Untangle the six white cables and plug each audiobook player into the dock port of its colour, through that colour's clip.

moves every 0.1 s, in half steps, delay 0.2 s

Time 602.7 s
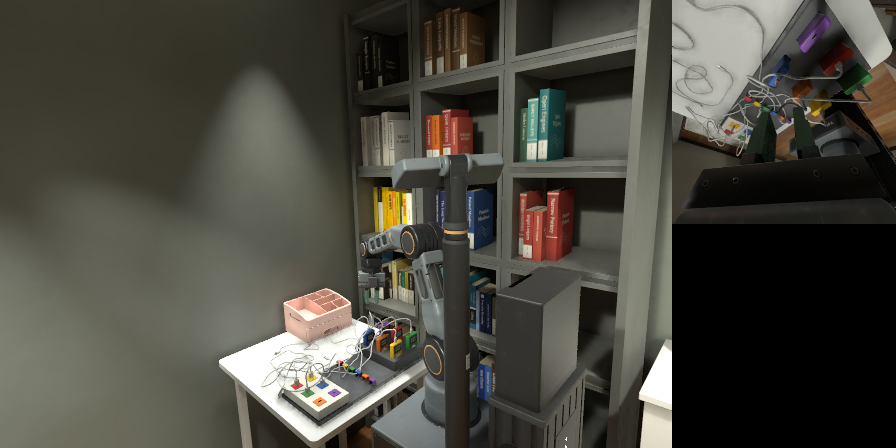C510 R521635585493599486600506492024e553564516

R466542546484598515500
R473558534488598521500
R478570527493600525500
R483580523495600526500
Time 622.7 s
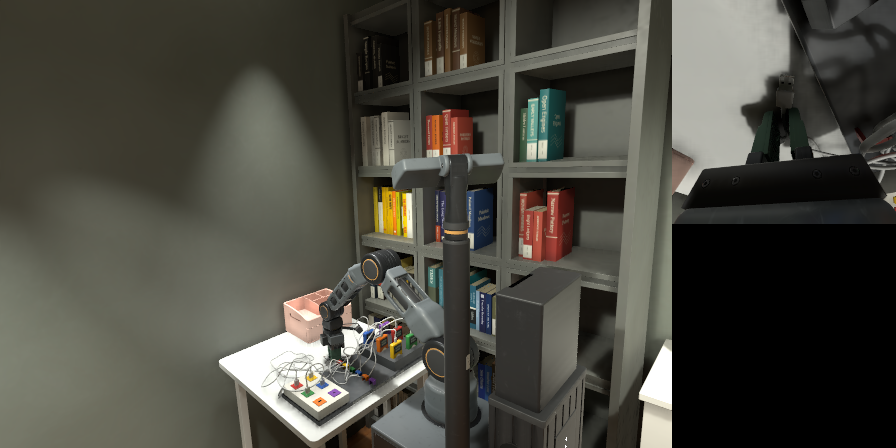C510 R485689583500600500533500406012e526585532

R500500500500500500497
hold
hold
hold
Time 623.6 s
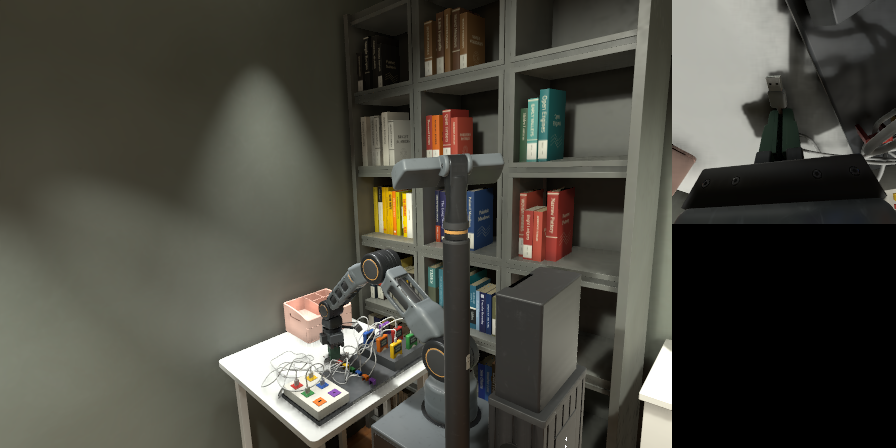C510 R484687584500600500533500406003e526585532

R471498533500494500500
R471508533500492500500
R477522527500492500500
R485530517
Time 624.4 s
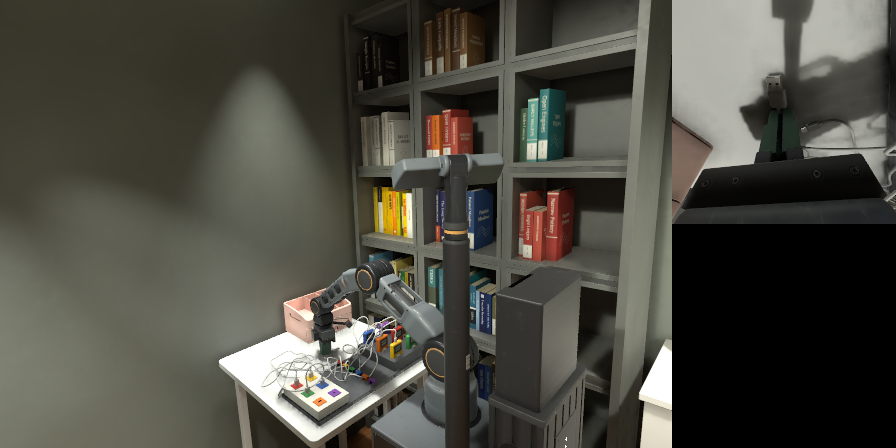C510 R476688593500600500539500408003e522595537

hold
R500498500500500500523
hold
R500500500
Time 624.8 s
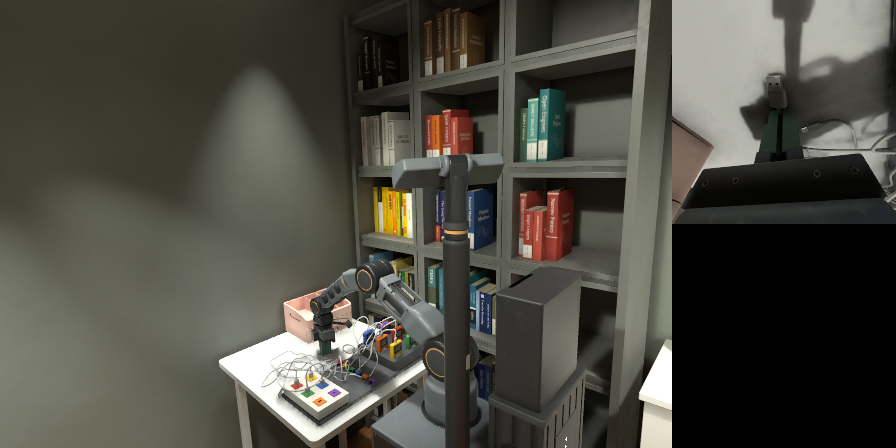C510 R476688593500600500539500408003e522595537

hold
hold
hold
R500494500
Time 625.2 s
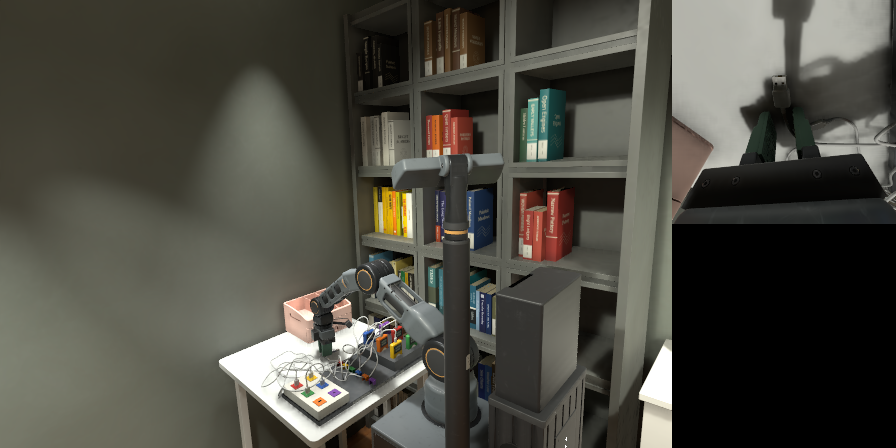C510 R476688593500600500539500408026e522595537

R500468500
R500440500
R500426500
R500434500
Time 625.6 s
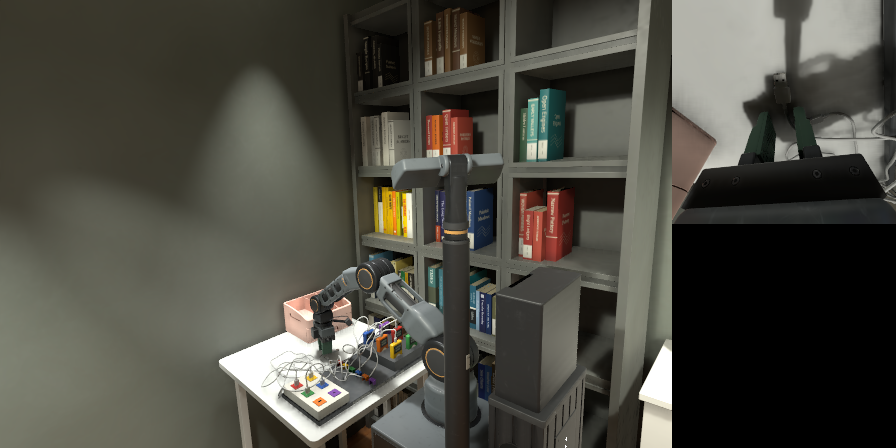C510 R476684593500600500539500408026e522594537

R500462500
hold
R500500500
hold
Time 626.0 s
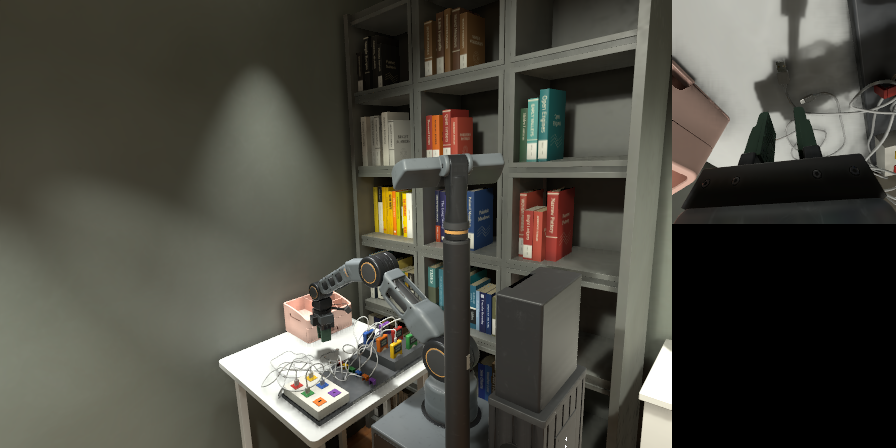C510 R476673593500600500539500408026e525588534

hold
hold
R504486502500464500504
R508474502500428500500
R510472502500406500500
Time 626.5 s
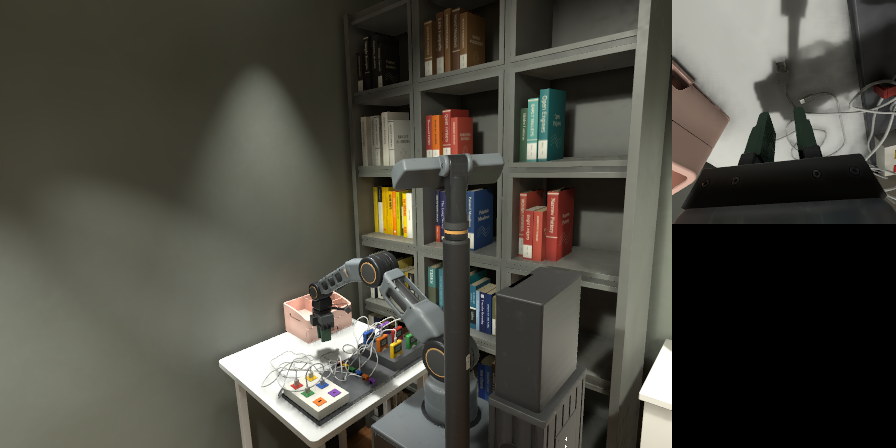C510 R476673593500600500547500411026e525588534

R510482502500402500500
R514490504500398500500
R516496503500398500500
R516502503500398500500
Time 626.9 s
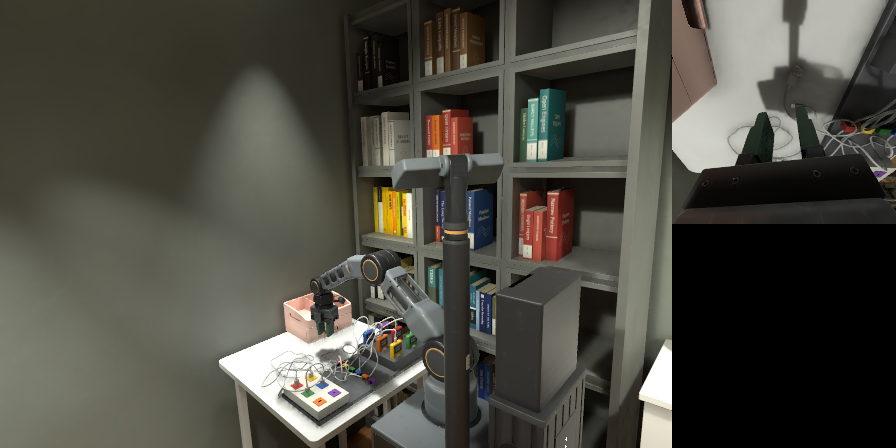C510 R478668594500600500589500453030e527586533

R512508503500398500500
R508516502500398500500
R504520502500398500500
R502522501501396498500
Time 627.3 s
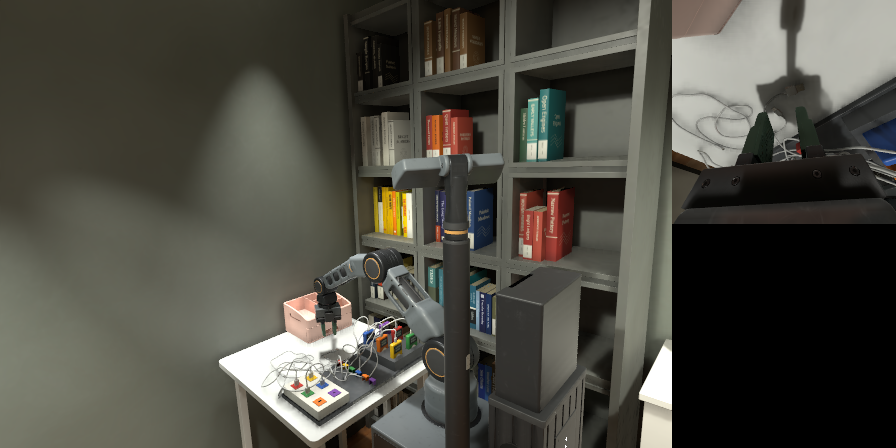C510 R481669594500600500597500524030e528585533

R502522501501396498500
R501522498500396500500
R502520501500398500500
R502520501500398500500
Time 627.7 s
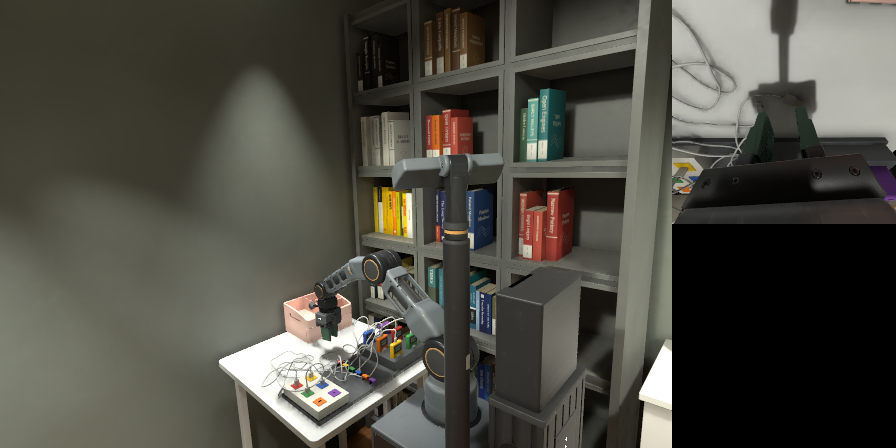C510 R481674595500600500555500583030e527586534

R502522501500400500500
R503526499500412500500
R503528499500430500500
R502518501500460500500
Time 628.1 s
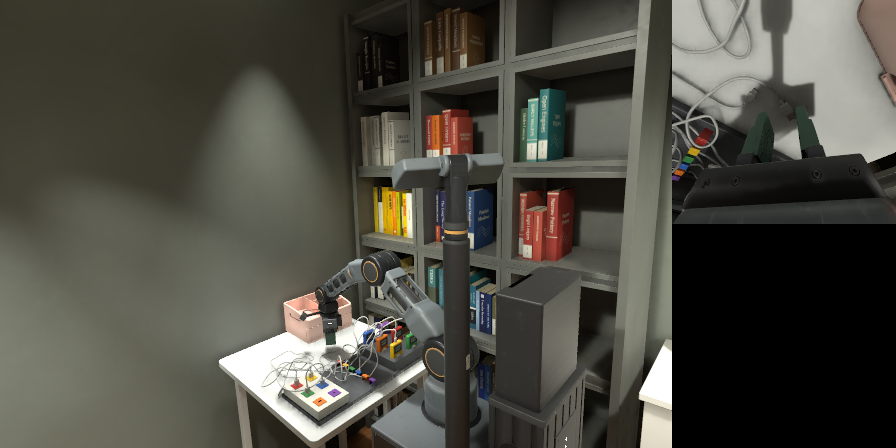C510 R481678595500600500486500599030e527588535

R502506501500484500500
R500500500
hold
hold
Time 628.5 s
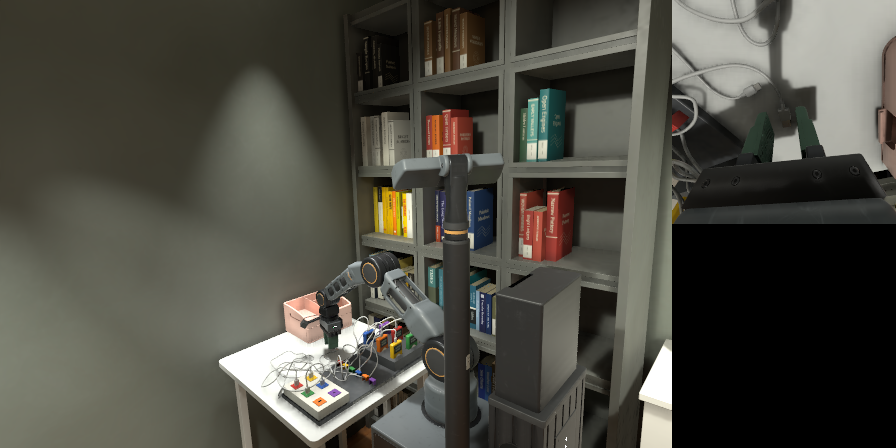C510 R482681595500600500462500593030e526589536

R500518500
R498536499
R498542499
R497528501
R500514500
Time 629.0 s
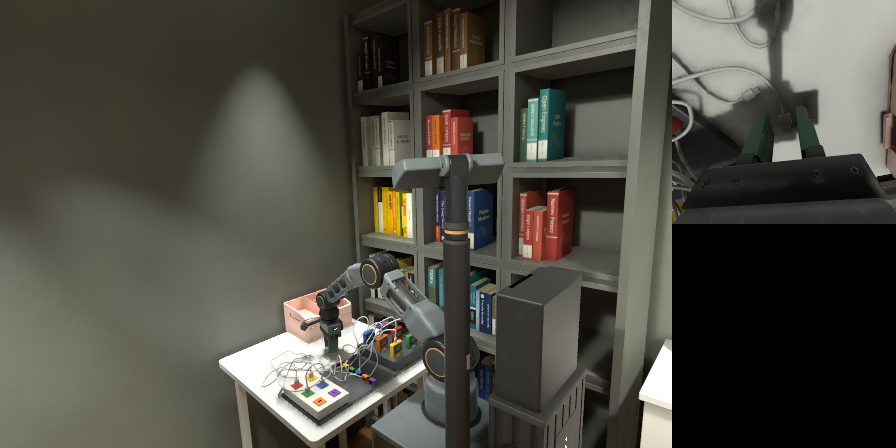C510 R482685595500600500462500593030e526591537

hold
hold
hold
R500500500500500500470
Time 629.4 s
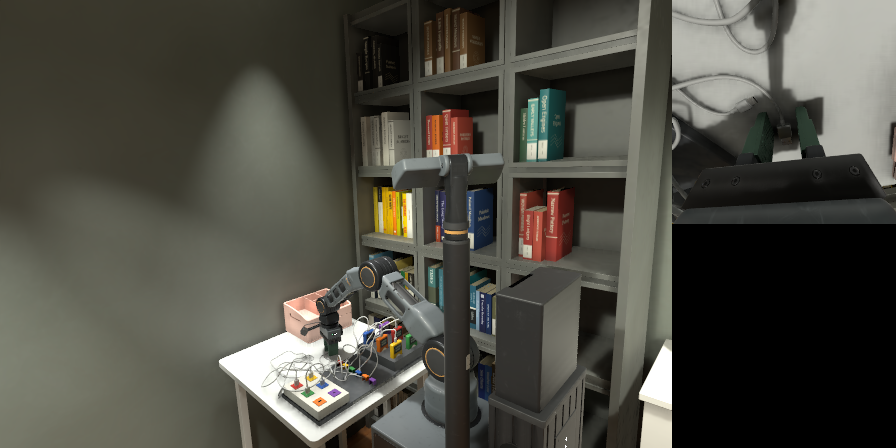C510 R481689595500600500462500593030e525593538

hold
hold
hold
hold
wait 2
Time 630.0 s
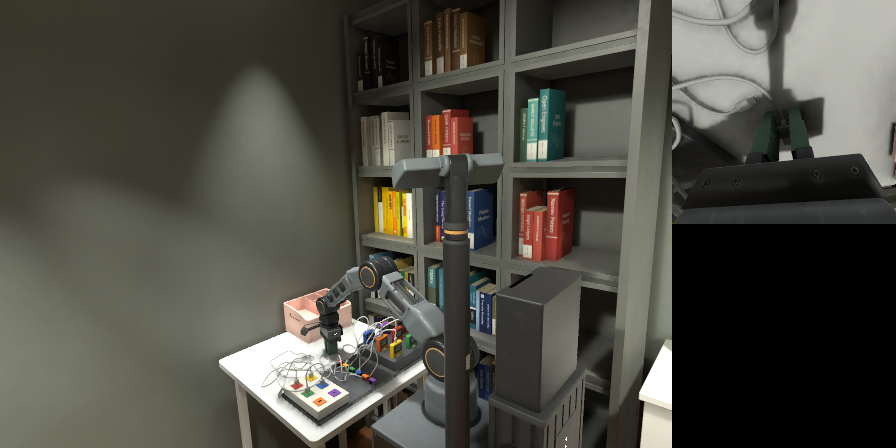C510 R481689595500600500462500593015e525593538

hold
R501476494498530508500
R502456486499564517500
R507452481500584524500
R508468477502588525500
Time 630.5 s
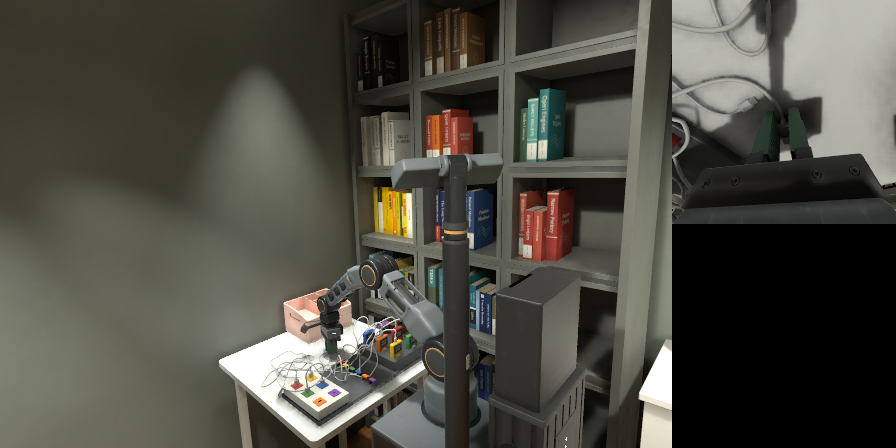C510 R481686594496600500476499597015e526592537

R511486472505592527500
R514498465511592525500
R519510458511586523500
R519512458509576519500
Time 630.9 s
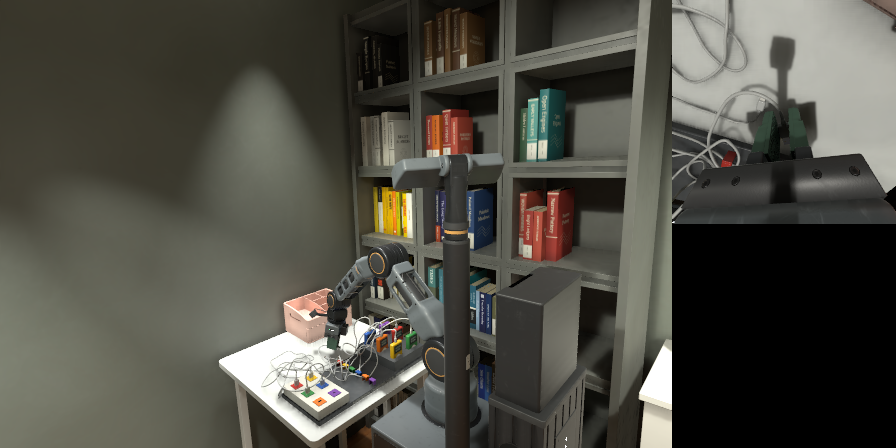C510 R483680589480597511539498592015e532580531

R513508471505548513500
R505502489502518505500
R503500499500504500500
hold
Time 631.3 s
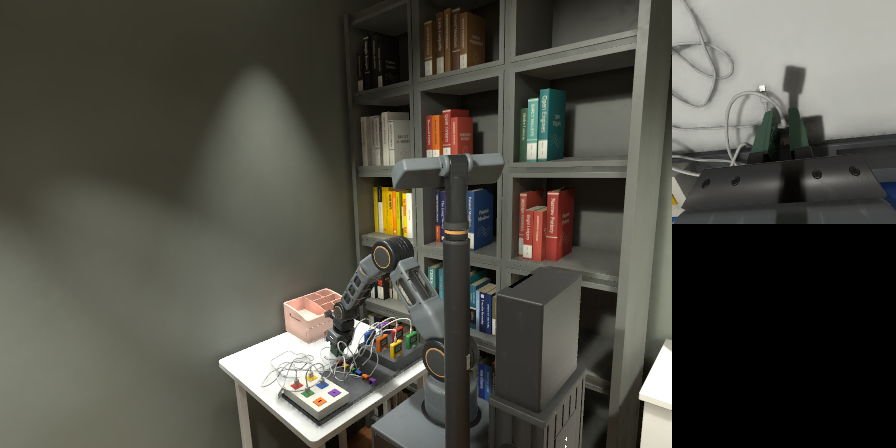C510 R487682582477594525575500566015e534574523

hold
R499500502500500500508
hold
hold
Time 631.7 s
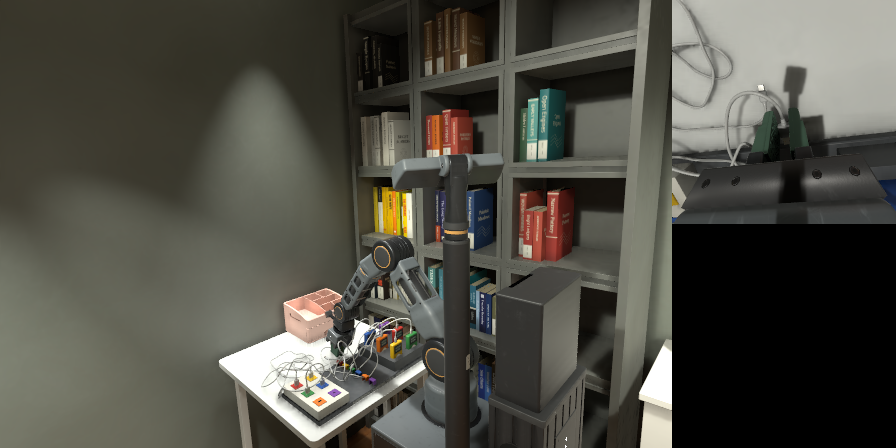C510 R487682582477594525575500566015e535574523

hold
hold
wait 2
R505510494
R510518487
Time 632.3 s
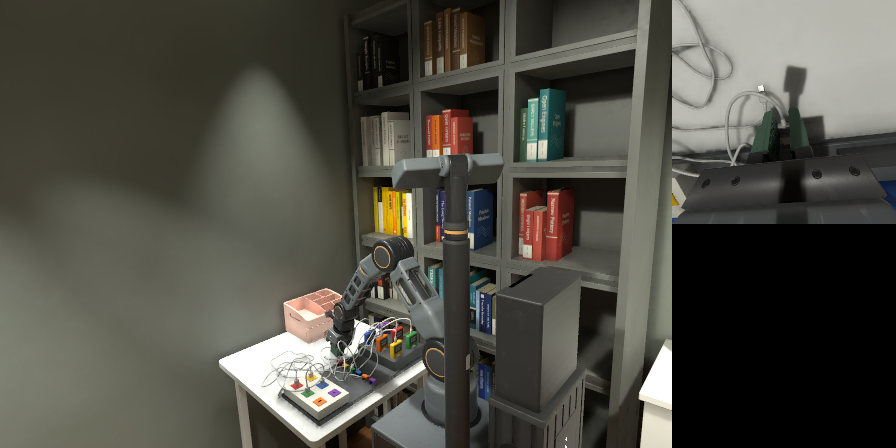C510 R487682582477594525575500566015e535574523

R510516487
R510506489
R509498491
R510492489
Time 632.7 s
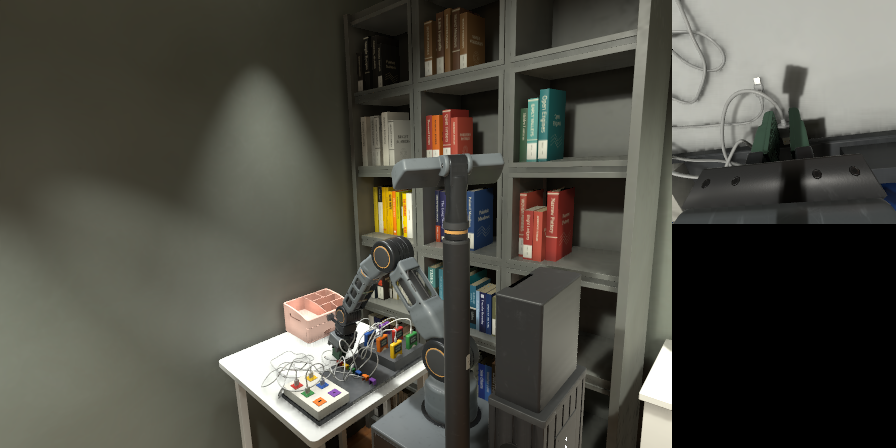C510 R488685580477594525575500566015e534574523

R511492485494500493500
R514492484490500489500
R514492484483500485500
R514492484479500484500
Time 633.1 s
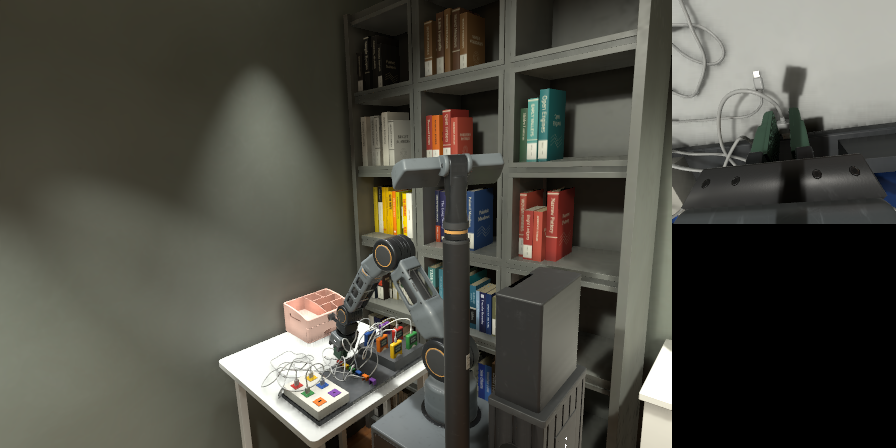C510 R490683578479595525575500566016e535573522

R514494484476500480500
R514498484477500478500
R511500485478500481500
R510500489481500484500
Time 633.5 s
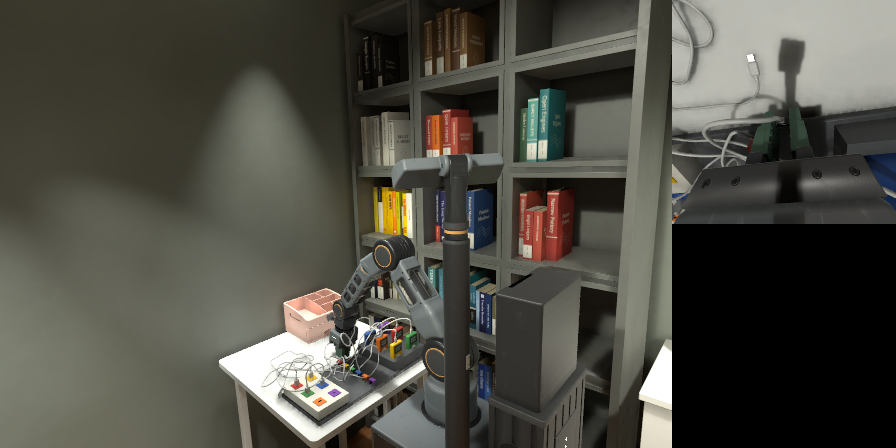C510 R492682576490599511575500566016e535573522

R508500493487500490500
R505500494
R504500495
hold
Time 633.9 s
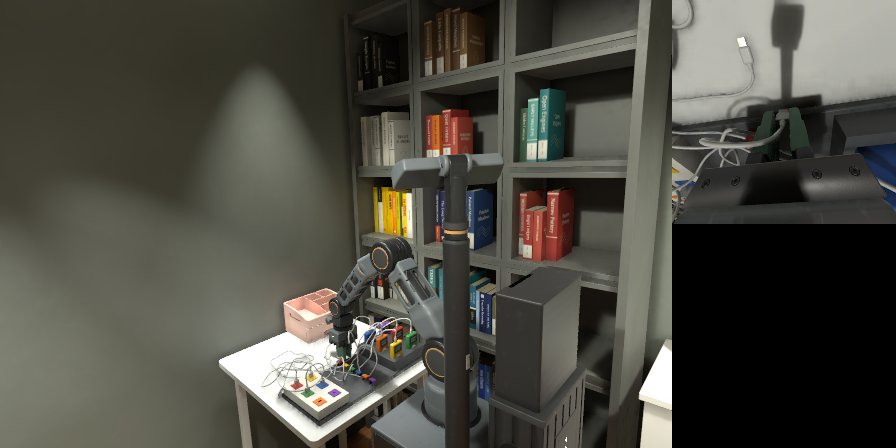C510 R494682574499600500575500566016e533575524

hold
R501500498498500499490
R499500502
R486498516
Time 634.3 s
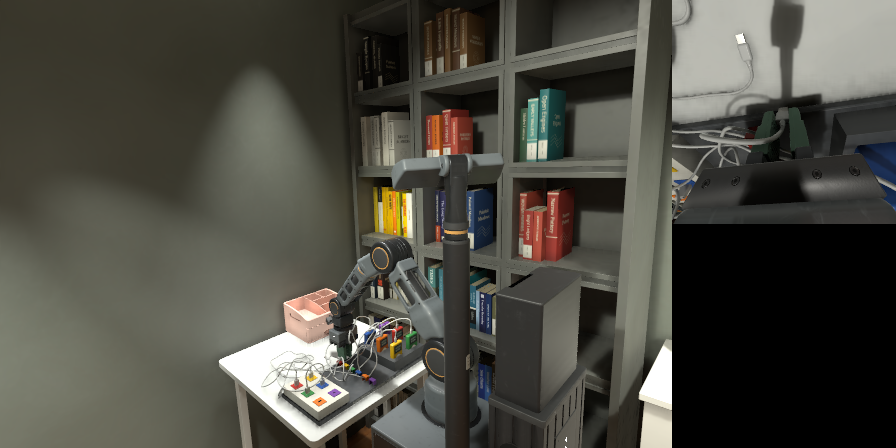C510 R494682573500600500575500566015e534575524

R475496530
R478498523
R491500509
hold
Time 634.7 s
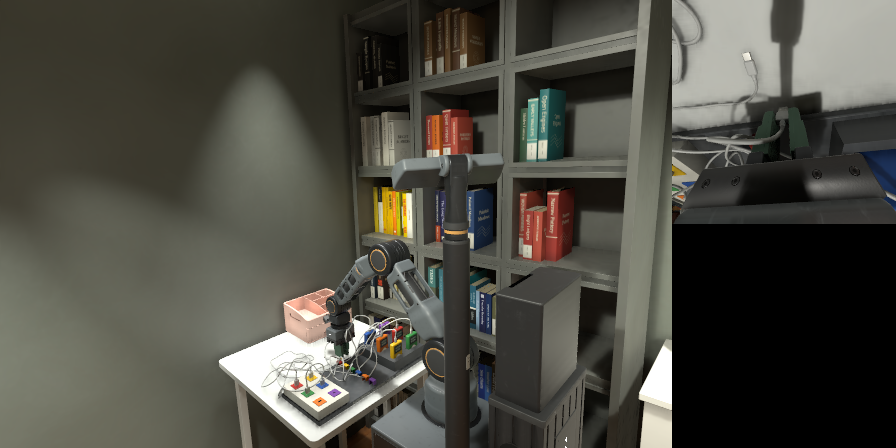C510 R491682577500600499575500566015e532577526

hold
hold
R500504500500502500509
R500510500
R500516500
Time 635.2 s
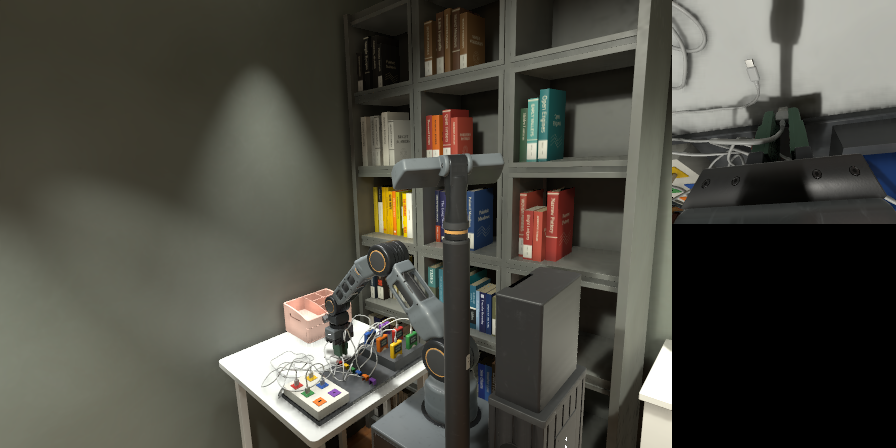C510 R490682577500600500575500566015e531578527

R500514500
R500510500
hold
hold
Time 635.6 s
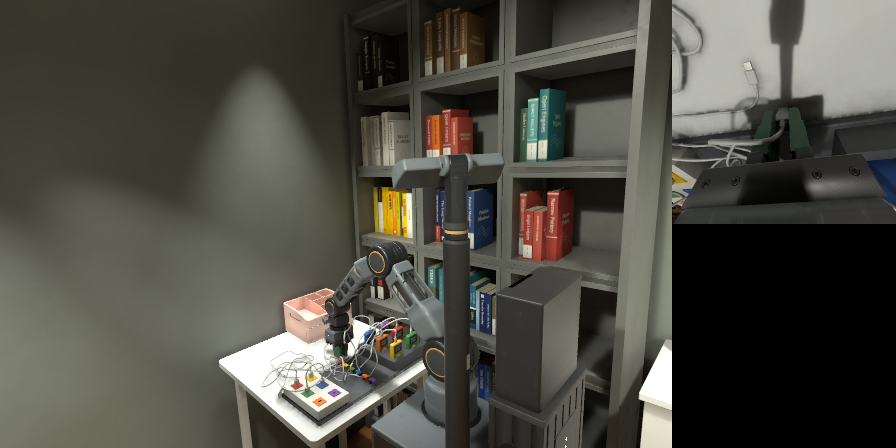C510 R490684578500600500576500565015e531578527

hold
R503502499500500500490
R503498499
R501482498
R500462500
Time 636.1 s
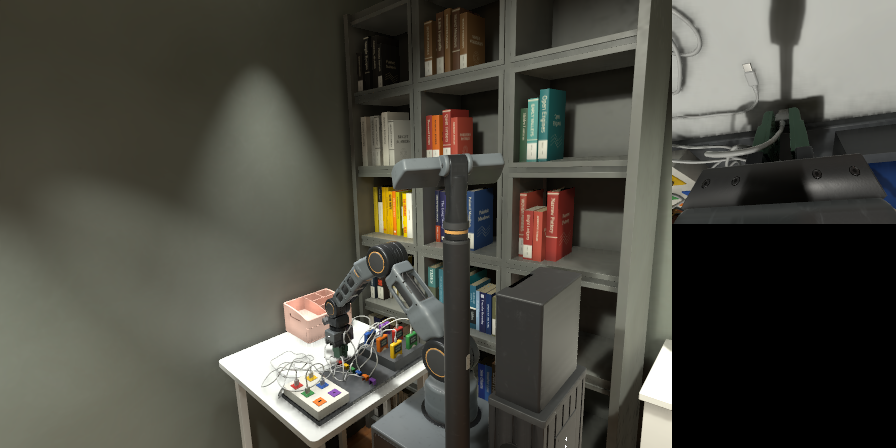C510 R490684578499600500576500565015e531579528

R500452500
R500454500
R500470500
hold
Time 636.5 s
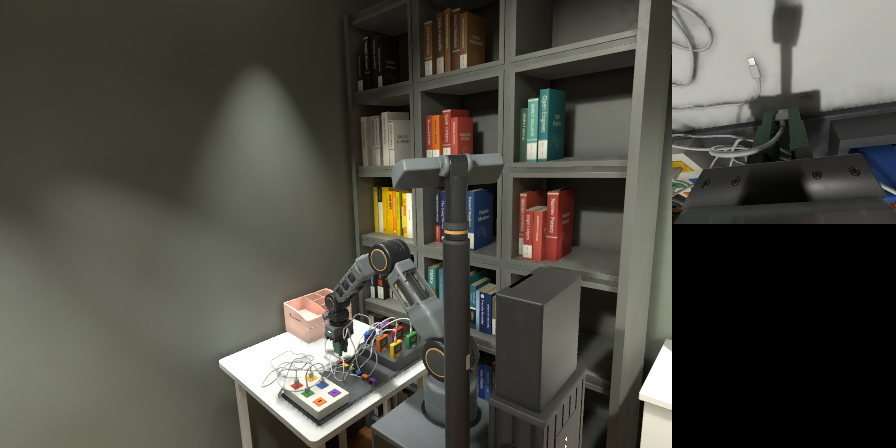C510 R491678577499600500576500565015e533576525

hold
hold
hold
R495506506510500507500
R490514511517500515500
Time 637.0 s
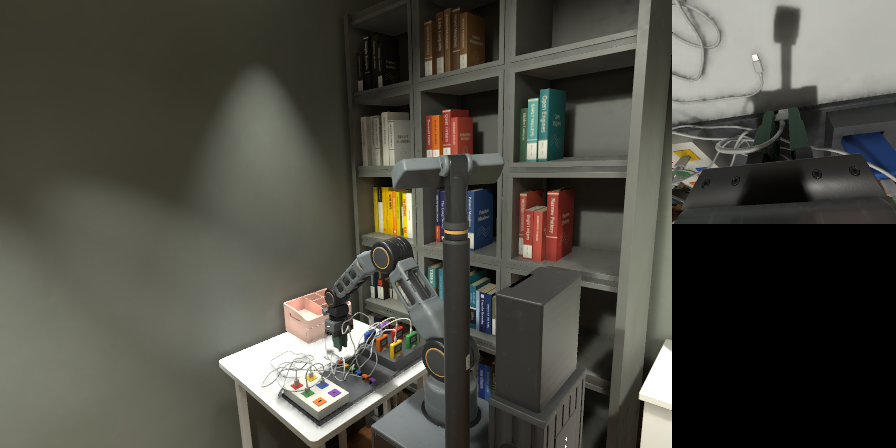C510 R491674577500600500576500565015e534574524

R488516512522500519500
R489516515524500520500
R489516515524500520500
R489516515522500519500
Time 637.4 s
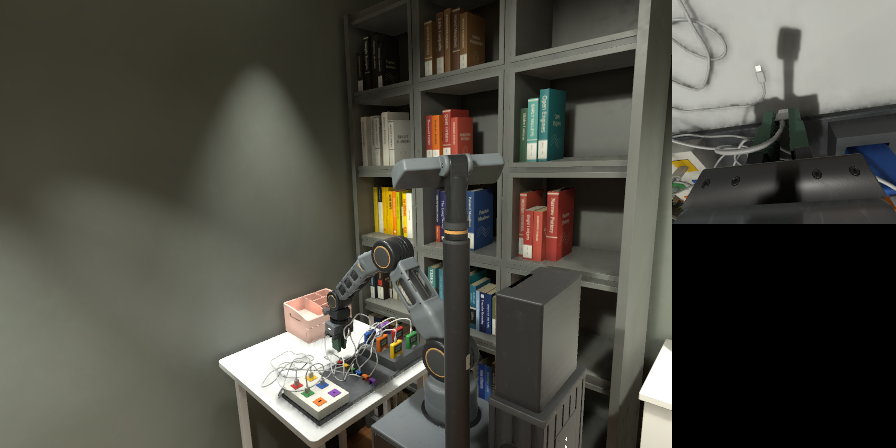C510 R489676579491599510576500565015e535573523

R483512518519500516500
R478510523515500511500
R472506531
R470504537
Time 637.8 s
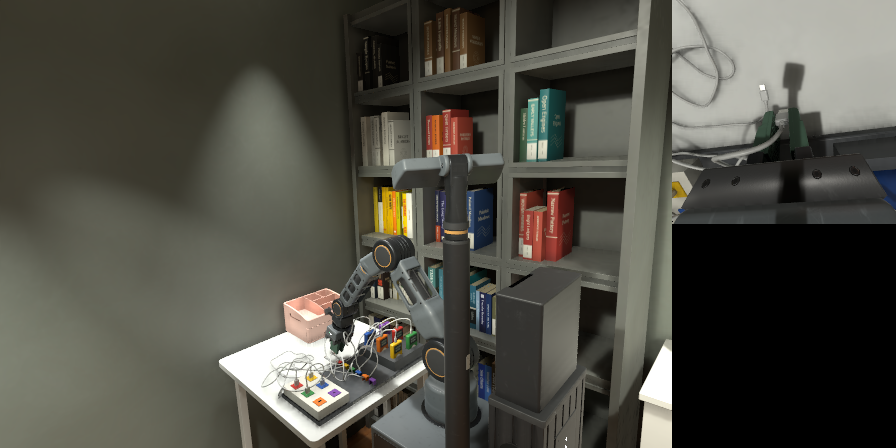C510 R485680583477594527576500565015e534574523

R467502538
R466500539
R466500539
R470502537502500501500
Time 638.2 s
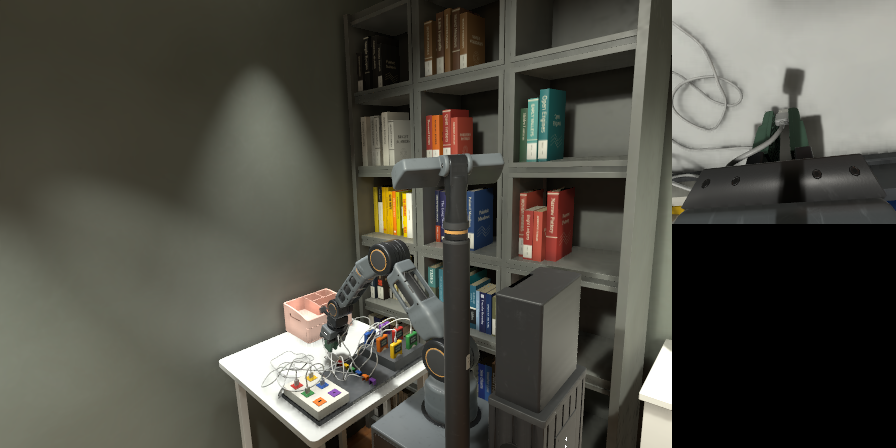C510 R480681590476593528576500565015e531577526

R480502524
hold
hold
hold
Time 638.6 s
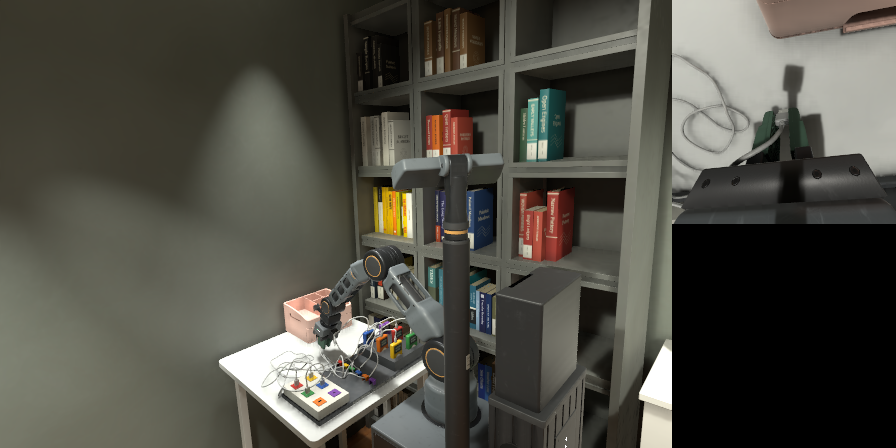C510 R474681597476593529576500566015e528582530

hold
hold
hold
R500498500500498500500
